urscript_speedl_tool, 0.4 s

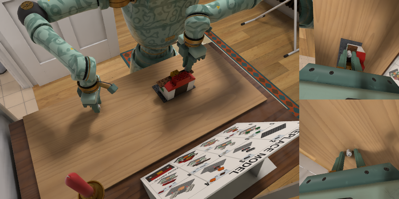R -201 657 425, 0 100 0, 0 0 -100, 30. L 152 584 569, 0 100 0, 50 0 -86, 14. Base. Camera 1470, 0 82 57, 100 0 0

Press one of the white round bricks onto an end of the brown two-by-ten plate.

speedl(in_tool([0.000, 0.000, 0.000, 0.00, 0.00, 0.00]), a=5) # right
rq_move(185) # right
speedl(in_tool([-0.004, 0.000, -0.006, 0.00, -0.05, 0.00]), a=5) # left
rq_move(254) # left
set_base([0.000, 0.000, 0.000])
